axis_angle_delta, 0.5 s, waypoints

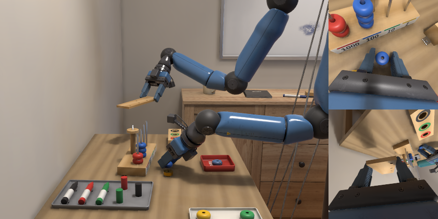R 570 -344 924, 43 55 -71, -79 62 0, 58. L 540 18 780, 46 -53 -71, -75 -66 0, 40. Base. Camera 684 1135 1213, -11 -97 -22, -99 12 0

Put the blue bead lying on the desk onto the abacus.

right position: 0.0 0.0 0.0; rotation: 0.78 -0.63 0.01 0.1; gripper: 4.6
left position: 0.0 0.1 0.1; gripper: 2.7
